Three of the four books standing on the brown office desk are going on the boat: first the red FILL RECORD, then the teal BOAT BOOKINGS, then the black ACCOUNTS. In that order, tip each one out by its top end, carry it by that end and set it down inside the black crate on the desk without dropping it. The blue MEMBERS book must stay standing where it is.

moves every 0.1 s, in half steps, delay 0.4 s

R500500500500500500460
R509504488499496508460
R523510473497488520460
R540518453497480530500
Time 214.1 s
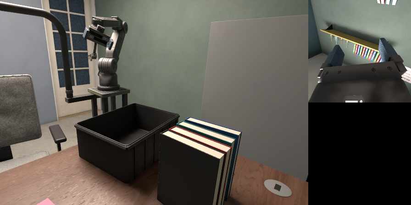C518 R442495448534524409583537541094

R554524435497476537460
R564528425496470542460
R568530420494466546500
R568534417491464549500
R570534416487460549500
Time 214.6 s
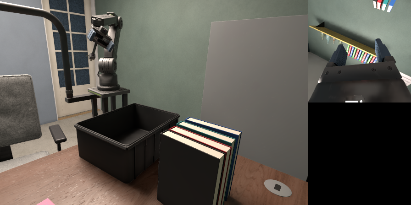C518 R448498441539528412572550548071

R570534416482456550500
R570536416480452550500
R570536416476448548500
R571536418472446546500
R568538417470446544500
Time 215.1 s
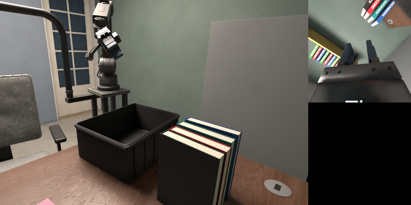C518 R467507419550541424525577558035

R568538417469446543500
R568538417468444541500
R569540419467444539500
R567540419466446535500
R565540420468448531500
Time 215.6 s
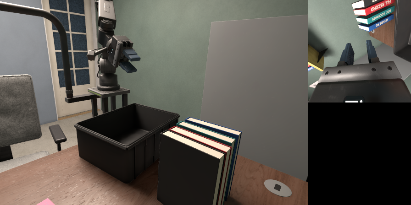C518 R486517397563549440466587535035

R564540418469448528500
R564542418470450527500
R560540423472456523500
R557536428473460517500
R545530440476464515500
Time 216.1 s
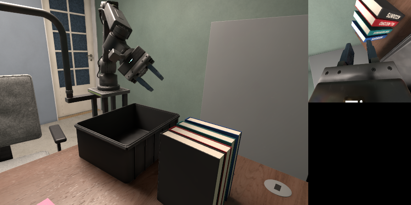C518 R504528376572556459433573484035

R533524453479468513500
R519514471484476509500
R508506487
R502500496497498502500
hold
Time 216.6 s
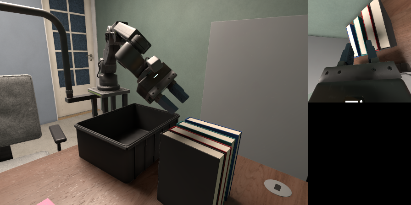C518 R519538358574561473436552443035

hold
R504514492
R509528486
R512536486
R512528486
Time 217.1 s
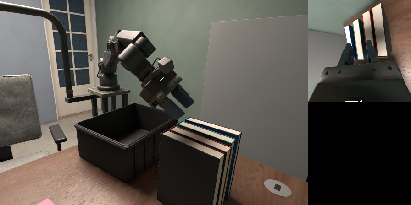C518 R521539356574563475439546436035

R506518491
hold
hold
R500500500
hold
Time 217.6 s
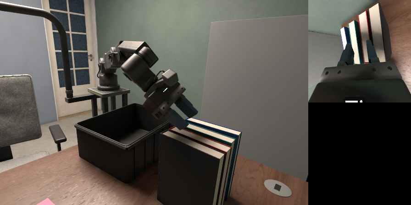C518 R523546353574563475439547436035

R502504499
R502508499
R500510500
R500506500
R500504500
R500506500
R500506500
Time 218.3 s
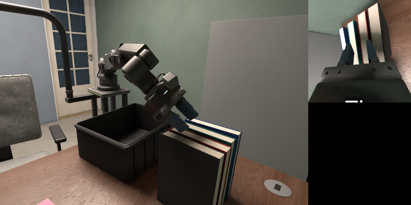C518 R524547352574563475439547436035

R500506500
R500500500
hold
hold
hold
hold
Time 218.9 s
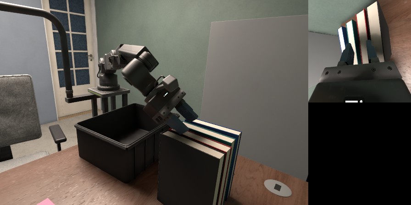C518 R524548352574562475439546436035

hold
R496500498
R494500495
R491502492
R491504492
R496508495
R499510498
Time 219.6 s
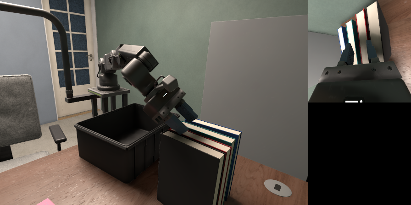C518 R523548352574563475439547436035

R503510500492500509500
R504508502483500517500
R506506505478500521500
R504508505478500521500
R504508505482500516500
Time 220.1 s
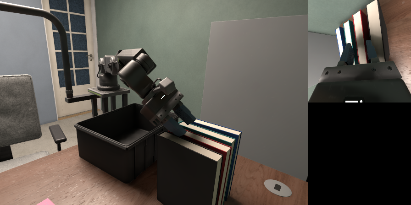C518 R522549351574563475439546436035

R501506502487500512500
R501504502492500509500
R501502502493500508500
R500506500487500512500
R501508502481500519500
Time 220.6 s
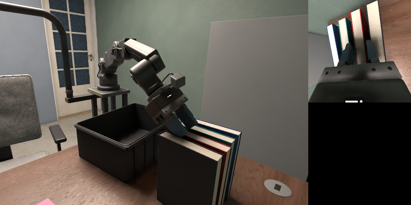C518 R523551352563568463433523429035

R502504503485500513500
hold
hold
R499500498
R500500497
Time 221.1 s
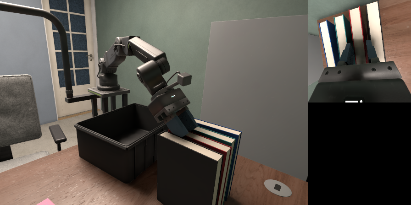C518 R523553352555571455432507427035

R505500494500500503500
R510500490498500504500
R514502489497500502500
R514502489497500502500
R515502487497500502500
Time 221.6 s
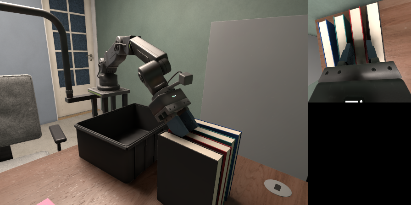C518 R523553352554570454431505427035

R513502488497500502500
R510502493497500502500
R503500498498500501500
R499500498
R499498498500500500485
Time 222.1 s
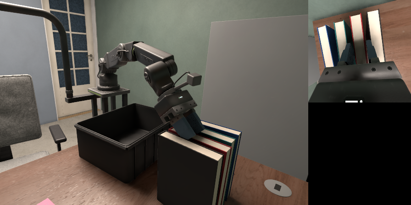C518 R527553349552571452431501427035

hold
R500500500
hold
R500500500
hold
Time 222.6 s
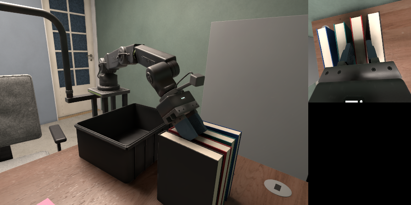C518 R528553348551571451431500427035

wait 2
R493494510495500496500
R485490523488500491500
R477488529485500486500
R471488531485500486500
R470490530487500485500
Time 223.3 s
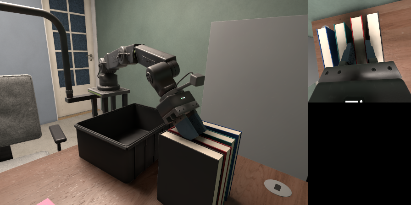C518 R528553348552570451431500427031

R470490527488500487500
R470482527490500490500
R470470530492500493500
R468440531494498495500
R467416532495498496500
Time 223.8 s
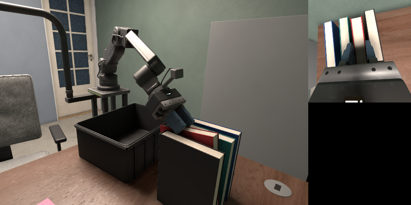C518 R521550356560555442431499428031

R465402533
R466400535
R465398533
R463398534
R463400534
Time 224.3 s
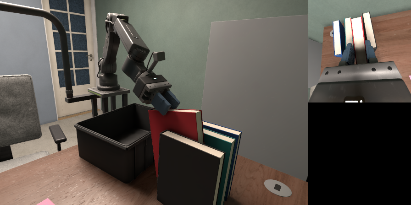C518 R512538364562551441431498427031

R465400536
R464402539
R462406543
R462418556500498500500
R462432570502496503500
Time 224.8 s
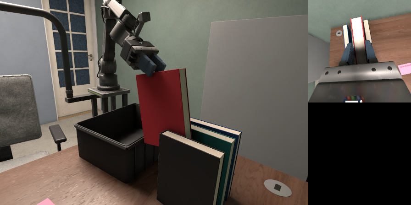C518 R502514374562552441431498427031

R466458585504494505500
R472482593505492506500
R480512597509492508500
R487534597510492510500
R492550593510490510500
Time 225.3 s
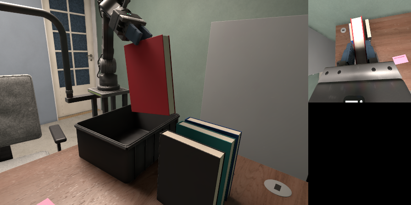C518 R490494392562555444433498425031

R495554588509490508500
R495554578509492508500
R497546567509492508500
R497532550505494506500
R498520534502496503500
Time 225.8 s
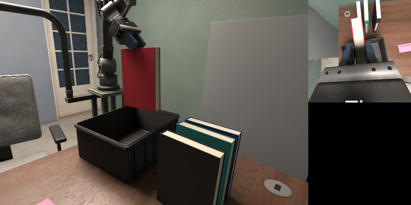C518 R486503414560565453439499421031

R497508517
hold
hold
hold
R500516500
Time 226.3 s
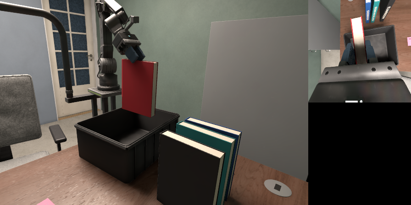C518 R485513428558571460443500418031

R500536500
R498562501
R498578501
R498594501
R498596501
R497590502
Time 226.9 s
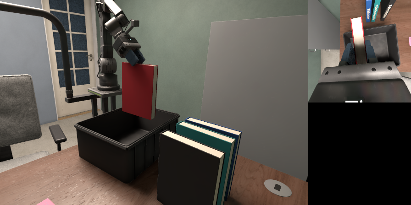C518 R486517428558570459443500418031

R497580502
R497558502
R498536504
R500516503
hold
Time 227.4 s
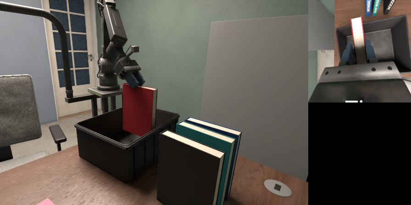C518 R486541428558570459443499418031

hold
hold
R500498500
R500502500
R498506501
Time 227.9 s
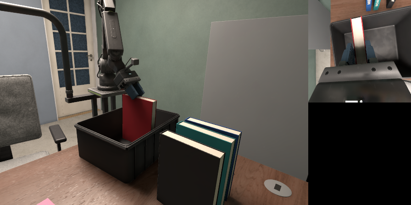C518 R486550428558571460443500418031

R498508501
R498508501
R500498500500500500500
R500496500
hold
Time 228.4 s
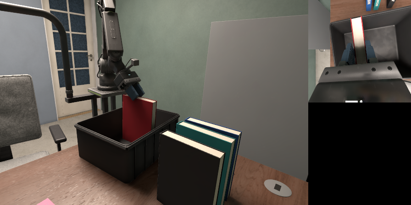C518 R486551428558571460443500418031

hold
hold
hold
R498498501501500502511
R500502500
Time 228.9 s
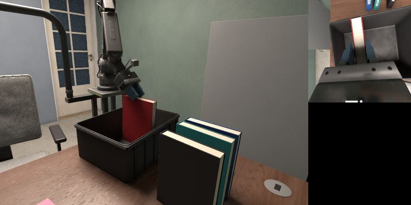C518 R486551428559570460443500418031

hold
hold
hold
hold
hold
R500480500
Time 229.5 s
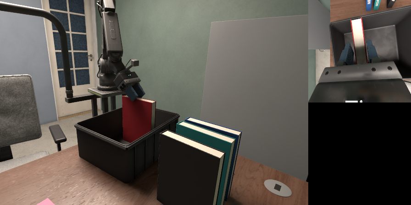C518 R486551428558571460443500418041

R502460499
R511444484499502498500
R523444468
R539464442501504502500
R550488423504506505500
R559502414504506505500
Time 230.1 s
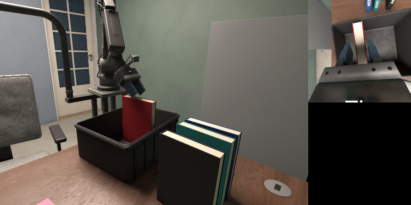C518 R486544427558571459443500418042

R560504413504506505500
R559504412502508503500
R559504412501508502500
R558506413503506500500
R558508413504506502500
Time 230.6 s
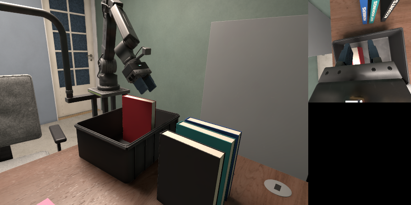C518 R498540410555573459440500420042

R558508413502506503500
R559510412502506503500
R560510413
R557512416501504502500
R552514419501504502500
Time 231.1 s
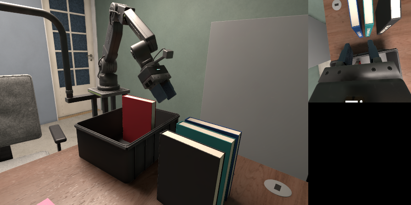C518 R516541385550576458435500424042

R547514426501504502500
R539512442
R528510457500502500500
R515506477500502500500
R506502491
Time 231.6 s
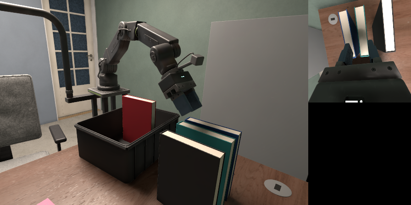C518 R529544365547577458433500426042

hold
hold
R500516500
R500528500
R498532501
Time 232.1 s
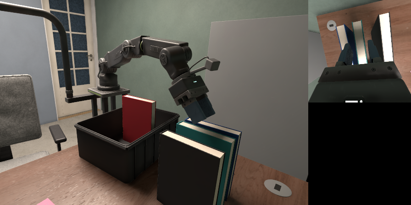C518 R535545357546578457432500427042

R498526501
R501526502
R501524502
R501514502
hold
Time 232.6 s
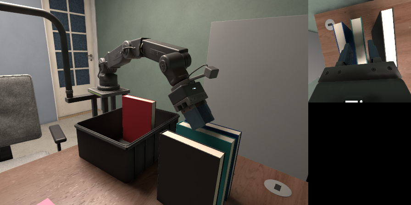C518 R534550358546578457432500427042

hold
R500500500500500500479
hold
hold
hold
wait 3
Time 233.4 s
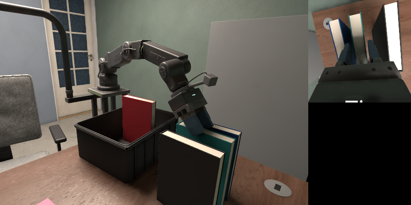C518 R535554358546578457432500427042

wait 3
R492494509495500494500
R481490519490500490500
R472488526487500485500
R470486530485500483500
R467488532485500483500
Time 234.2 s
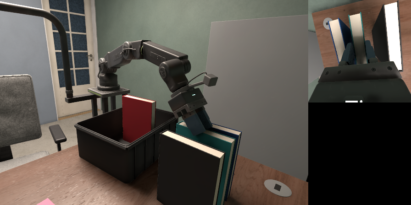C518 R535554358546578457432500427031

R465488533485500483500
R464480532487500485500
R465466531489500488500
R467440532
R468418531
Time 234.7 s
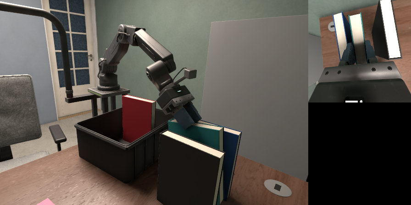C518 R527551365557564447432500427031

R468404531
R468402531
R467400532
R467400532
R463404534
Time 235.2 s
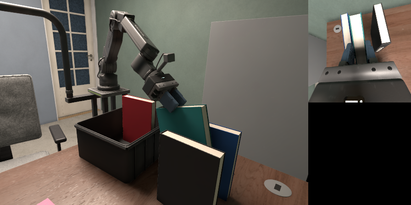C518 R518540373560557444432500427031

R461408538498498501500
R453420547502496503500
R444436559505494506500
R435462567507494510500
R431490575509492513500
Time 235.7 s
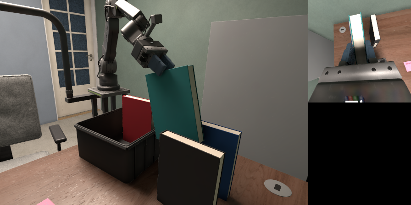C518 R509515382560557444432500427031

R431520575513490515500
R435538573515490517500
R443546564513490518500
R452546556511490514500
R464538542510492510500
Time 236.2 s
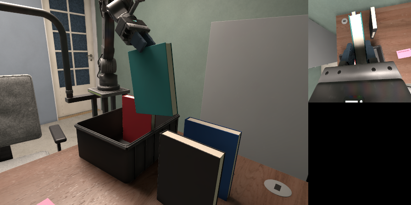C518 R491502400558566452436499423031

R476526528508496507500
R488512514502498503500
hold
hold
hold
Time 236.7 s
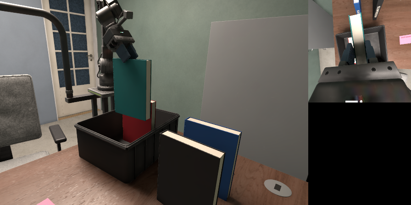C518 R479512414553577463442500418031

R500516500
R500536500
R499560498
R497576500
R498590501
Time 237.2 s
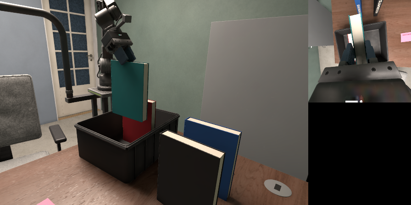C518 R477514416552578464443500418031

R500596503
R498592501
R498580501
R498558501
R500538500
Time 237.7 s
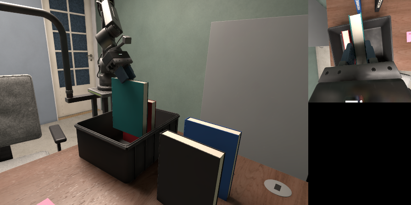C518 R477534415552577464443500418031

R500524500
R500518500500500500511
hold
hold
hold
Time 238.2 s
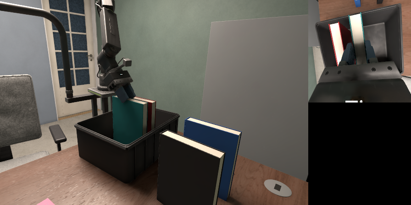C518 R477551415552578464443500418031

hold
hold
hold
hold
hold
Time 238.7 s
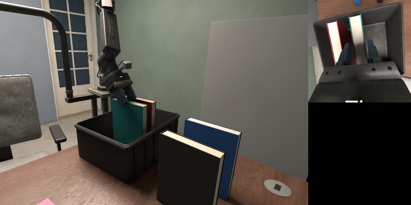C518 R477552415552578464443500418042

R500478500
R500456497
R512442479499500498500
R528444457498502497500
R541466430498504497500
R552490412499506498500
R558504403499506498500
R556504401496506498500
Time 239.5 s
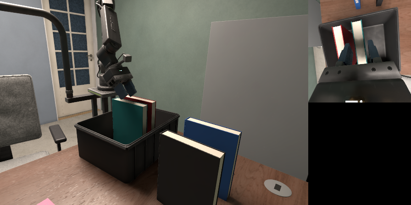C518 R478545414552577464443500418042

R556504401495506496500
R556504401496506495500
R556506401496506495500
R556508401496506495500
R558510403496506495500
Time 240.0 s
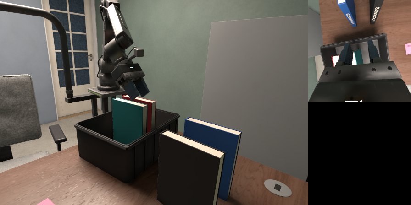C518 R491541391552576460439500421042

R556510404
R551510410496504498500
R545510420496504498500
R539510434498502497500
R529510449
